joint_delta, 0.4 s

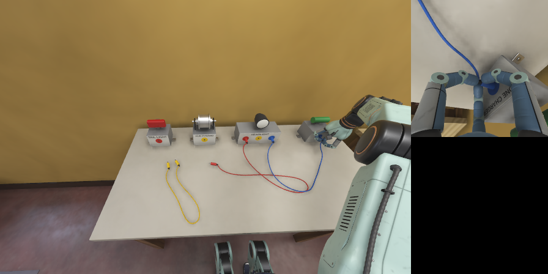R joints 42 46 54 17 64 -48, 524 -428 39, 19 0 -98, 98 1 19, 8, tips 0 -11 130, 12 5 133, -12 4 133. Torso joints 132. Base. Head -2 46. Camera 67 207 582, 69 -3 -73, -4 -100 0

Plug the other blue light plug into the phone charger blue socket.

R500498504500499499513t500491502i505504499m495505499 B500500500 E500499
